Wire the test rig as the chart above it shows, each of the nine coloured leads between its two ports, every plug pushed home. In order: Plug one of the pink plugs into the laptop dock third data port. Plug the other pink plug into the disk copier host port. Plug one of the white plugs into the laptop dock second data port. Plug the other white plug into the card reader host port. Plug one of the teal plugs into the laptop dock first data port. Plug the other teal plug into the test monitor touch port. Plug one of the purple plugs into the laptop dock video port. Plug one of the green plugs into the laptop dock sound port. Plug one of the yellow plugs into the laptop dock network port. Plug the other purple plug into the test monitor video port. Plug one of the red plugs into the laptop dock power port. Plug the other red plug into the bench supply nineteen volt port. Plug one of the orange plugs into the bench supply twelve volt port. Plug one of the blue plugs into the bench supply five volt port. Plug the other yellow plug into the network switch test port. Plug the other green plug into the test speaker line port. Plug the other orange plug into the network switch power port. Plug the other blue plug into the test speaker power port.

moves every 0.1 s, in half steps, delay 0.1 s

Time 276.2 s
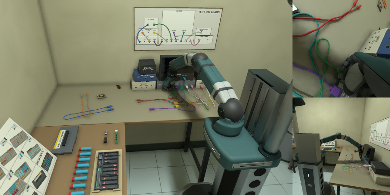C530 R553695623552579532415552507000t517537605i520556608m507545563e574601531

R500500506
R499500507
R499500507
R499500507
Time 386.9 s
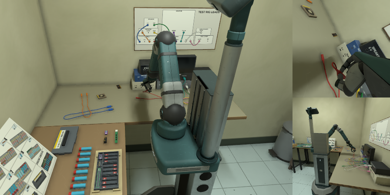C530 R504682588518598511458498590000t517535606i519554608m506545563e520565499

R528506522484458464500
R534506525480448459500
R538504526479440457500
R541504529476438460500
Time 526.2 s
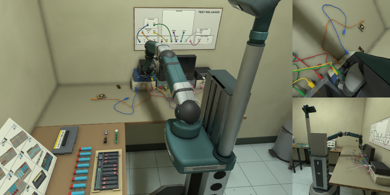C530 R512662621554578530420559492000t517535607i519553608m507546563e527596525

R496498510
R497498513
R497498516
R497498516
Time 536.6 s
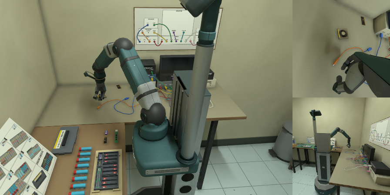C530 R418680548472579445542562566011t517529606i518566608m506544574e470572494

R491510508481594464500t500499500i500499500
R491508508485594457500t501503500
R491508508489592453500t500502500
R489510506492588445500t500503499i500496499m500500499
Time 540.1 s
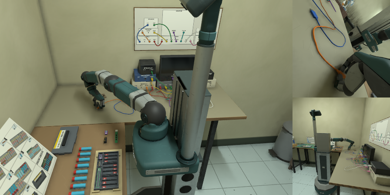C530 R417701556490598482581498442002t517533606i519557607m506544574e452629512

Rm500500497
Ri500497500m500500497
Rm500500497
Rt500502500m500500497
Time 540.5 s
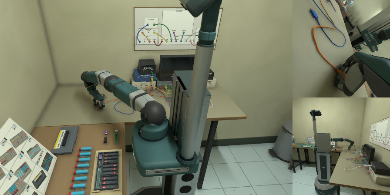C530 R417701556490598482581497442001t518535605i519557606m506544570e452629512

Rt501503499i501495498m500500497
Rt501509496i502491495
R499498501t502515492i503486492m500501498
R499478501i503486491m500501498
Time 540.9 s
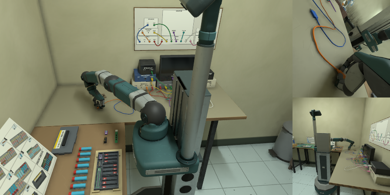C530 R417701556490598482581497442000t518535605i519556607m507544566e452629512

R500458500499496504500t501513494i502486492m500501498
R507450495500482518500t501509496i502490494m500501497
R514460491499468534500t500505498i501493496
R519466487498456544500t501506497i501492495
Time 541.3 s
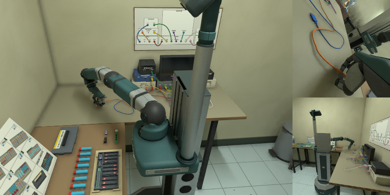C530 R417695556486597481584502446000t518537605i520556608m507545564e453619511

R525474484502440552500t501508496i502490494
R527480481505424558500t501510495i502489493
R531482480511416557500t501512494i503488492
R529484480516410554500t501513493i502486491
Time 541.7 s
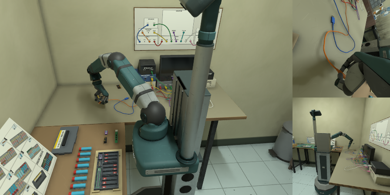C530 R421689553462588470592535484000t518536605i519556607m507546562e462591506

R526486480523406547500t502515493i501485490
R526486480527406539500
R527484481530404532500
R526484483536404526500
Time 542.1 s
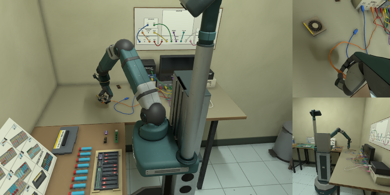C530 R426686548458579455566561545000t518537605i519556608m507546562e472573497

R525484484539404519500
R525484484543406512500
R526484483549406506500
R526486483551408500500
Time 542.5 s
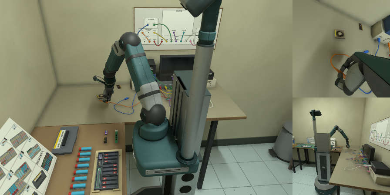C530 R432683545479587455510547587000t518537606i519556608m507546562e479563488

R529484483555410492500
R535482485557414487500
R559480491558428482500
R582480498553448480500
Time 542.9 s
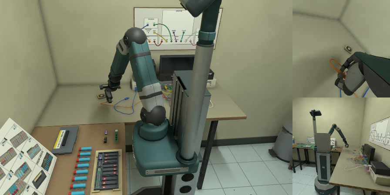C530 R440680543503599486453513587000t518537606i519556608m507546562e486556478

R600482508536478484500t501512494i503486490
R608486520519504490500t501513493i504485489
R610488533507522495500t501514492i504484488
R610488544500528497500
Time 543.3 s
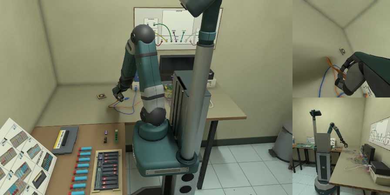C530 R458676545513598515436497577000t518537606i519556608m507546562e494552472

R607488554499530499500
R603488564499530499500
R597490575500528500500
R591492578500526500500
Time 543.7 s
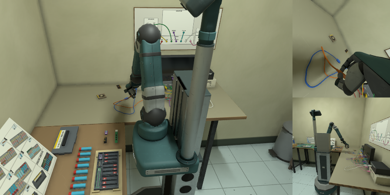C530 R479673554517598512452497588000t518537606i519556608m507546562e500552472

R578492569500520500500
R560494553499514499500
R534496530500508500500
R516498512500504500500
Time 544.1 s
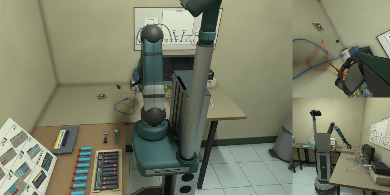C530 R494672567519598510465498594000t518537606i519556608m507546562e503554479

Rt500509496i503487491
Rt500505498i502491494
Rt500504498i502492494
hold
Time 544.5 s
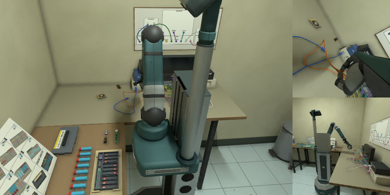C530 R496672569519598509467498594000t518536606i519556608m507546562e504554480

hold
R501502501
hold
hold
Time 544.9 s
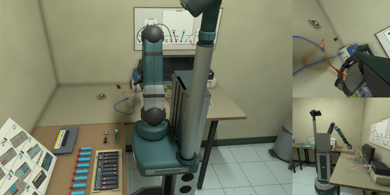C530 R496672569519598509467498594000t518535606i519555607m507546562e504554480

hold
hold
R494498513494486489500
R490498526486472480500
R487496542478458470500
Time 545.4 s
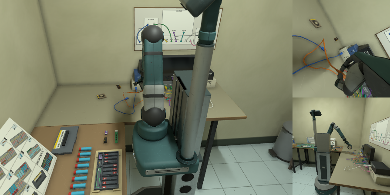C530 R496672570521597508464500593000t518535606i519555607m507546562e503555481

R486494549474448466500
R485492553472440465500t500507498
R486490555471438466500t501509497i502490494
R487488558470438471500t501510496i502489492
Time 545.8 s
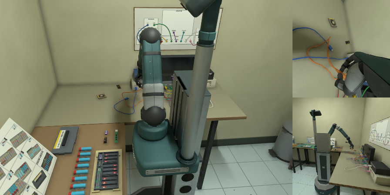C530 R494671579541591503437526573000t518535606i519555607m507546562e501560490

R488488559470436474500t501512495i500487491
R490488563472436478500t502513493i498487490
R492488570472436480500t503514492i502485488
R494494580475448486500t503514493
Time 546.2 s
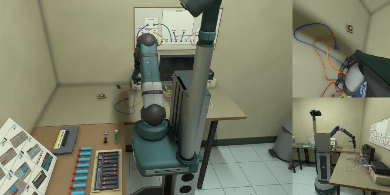C530 R492668591556583507420551531000t517536606i520555608m507546562e498570503

R495502584481462491500
R498510575490480496500
R500512561
R501508535
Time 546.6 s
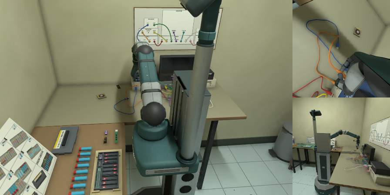C530 R491668607559580511420559499000t518536606i519555607m507546562e496590519

R501504514
Rt501512494i503486489
Rt501508497i503489492
Rt501504499i502492495
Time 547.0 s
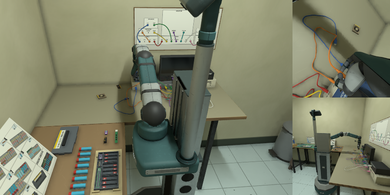C530 R491669612559580512420559500000t518536606i519555607m507546562e495596523

R496510507
R492522512
R490532515t500506498
R490530515499498499500
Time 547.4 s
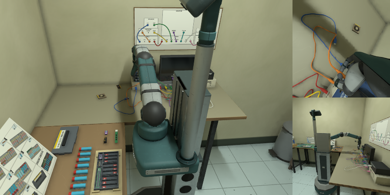C530 R490671613559580512420559500000t518535606i520555608m507546562e495599524

R489528512
R489528512500500500500
R495518509
hold
